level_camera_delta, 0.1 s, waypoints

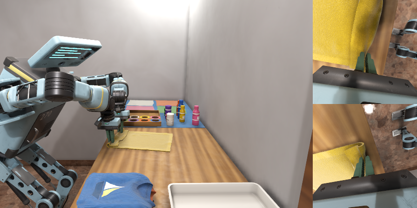R -230 433 1037, 7 99 11, -99 6 15, 6. L -207 433 1183, 4 99 -13, -99 6 14, 7. Base. Camera 455, 0 22 98, 100 -2 0

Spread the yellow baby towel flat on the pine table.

R501500500500500499501 L499500500500500500501 B500500500
